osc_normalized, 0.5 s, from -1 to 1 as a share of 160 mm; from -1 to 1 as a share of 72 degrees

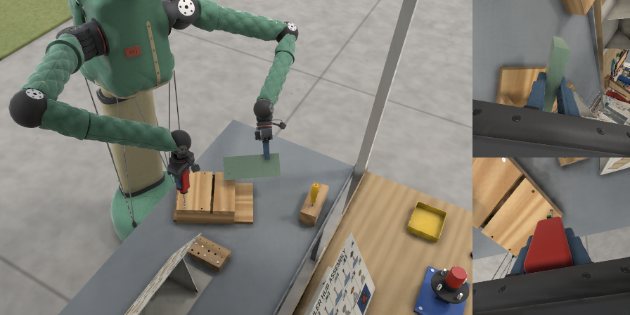R 668 -129 258, 0 0 -100, 40 -92 0, 42. L 696 273 183, 61 -34 -71, 61 -37 70, 18. Base. Camera 1763 -688 1612, -57 42 -71, 58 81 2

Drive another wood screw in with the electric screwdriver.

[0.001, 0.000, -0.007, 0.000, 0.000, 0.000, 0.42, 0.000, 0.000, 0.000, 0.000, 0.000, 0.000, 1.00, 0.000, 0.000, 0.000]
